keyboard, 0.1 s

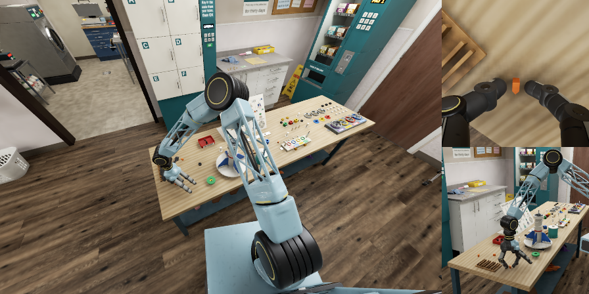R -295 853 476, 1 100 0, 95 -1 -33, 23, tips 0 -24 175, 30 125 157, 0 23 178, -30 125 157. Base. Camera 877, 0 73 68, 100 0 0

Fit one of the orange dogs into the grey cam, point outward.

> r1 x2 thumb 0 3 0 middle 0 -3 0
